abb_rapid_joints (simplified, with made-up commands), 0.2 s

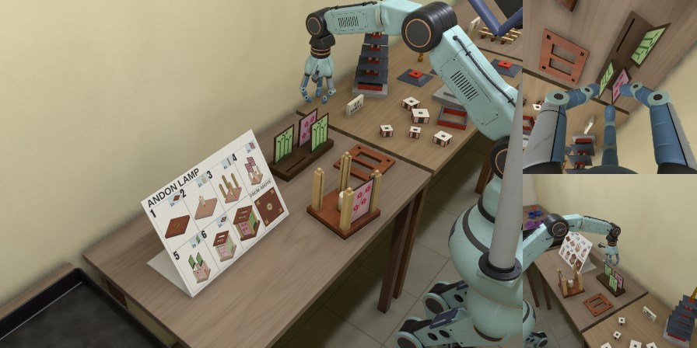R joints 5 40 63 1 69 -4, 615 -52 248, 1 1 -100, 100 -2 1, 35, tips 0 -26 147, 22 13 147, -22 13 147. Torso joints 278. Base. Camera -212 1126 1104, 52 -57 -63, -75 -66 -2
MoveAbsJ [5.0,40.2,62.8,1.2,68.9,-4.1], v10, fine, tool0;
g_MoveTo 34.6;
Set_thumb [0.0,-25.6,146.6];
Set_index [21.6,12.7,146.9];
Set_middle [-21.7,12.9,146.9];
Set_torso [277.8];
Set_base [0.0,0.0,0.0];

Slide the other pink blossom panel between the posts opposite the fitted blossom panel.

MoveAbsJ [6.9,50.9,46.1,1.2,73.8,-6.7], v400, fine, tool0;
g_MoveTo 34.7;
Set_thumb [0.0,-25.7,146.6];
Set_index [21.7,12.7,146.8];
Set_middle [-21.8,12.9,146.9];
Set_base [-0.1,0.0,0.0];
